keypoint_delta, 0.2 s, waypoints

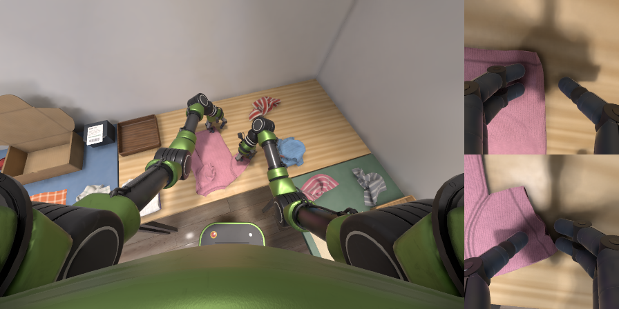R 70 829 402, 0 100 0, 85 0 53, 28, tips 0 -23 145, 12 22 146, -12 22 147. L -88 829 589, 0 100 0, 94 0 34, 36, tips 0 27 146, 12 -26 147, -12 -26 146. Base. Head 0 63. Camera 852, 0 89 45, 100 0 0

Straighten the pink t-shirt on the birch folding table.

R500502500496499497504499502t500501500i500500500m500500500 L500504500504500502496500499t500500500i500500500m500500500 B500500500
